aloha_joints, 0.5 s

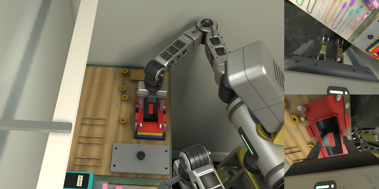R joints 83 100 -88 130 -92 86 -39, 276 -393 907, 0 0 -100, -93 37 0, 71. L joints 109 30 -81 111 -67 101 -95, 347 75 1076, 0 0 -100, 0 -100 0, 110. Torso joints 379. Base. Camera 655 486 2103, -23 -60 -76, -95 31 4
[1.906, 0.522, -1.417, 1.939, -1.177, 1.755, -1.665, 1.00, 1.456, 1.750, -1.536, 2.269, -1.605, 1.499, -0.676, 0.65, 0.379, 0.000, 0.000, 0.000]

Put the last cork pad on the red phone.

[1.907, 0.521, -1.416, 1.937, -1.176, 1.756, -1.665, 1.00, 1.546, 1.822, -1.494, 2.218, -1.533, 1.611, -0.532, 0.65, 0.379, 0.000, 0.000, 0.000]
